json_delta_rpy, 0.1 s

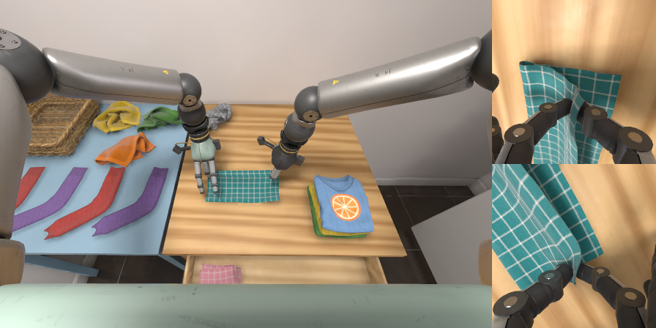R 507 -101 856, 4 14 -99, 89 -45 -3, 0, tips 0 -10 146, 23 84 143, 0 8 148, -23 78 145. L 509 119 854, -25 -13 -96, 97 -2 -25, 0, tips 0 7 145, 23 -77 145, 0 -8 149, -23 -83 143. Base. Head 0 54. Camera 128 0 1445, 58 0 -82, 0 -100 0

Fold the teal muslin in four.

{"right": {"position": {"x": 2.6, "y": 0.1, "z": -4.7}, "rotation": {"roll": 0.0, "pitch": 0.5, "yaw": 0.0}}, "left": {"position": {"x": 2.6, "y": 1.0, "z": -4.6}, "rotation": {"roll": 0.0, "pitch": 0.6, "yaw": 0.0}}}
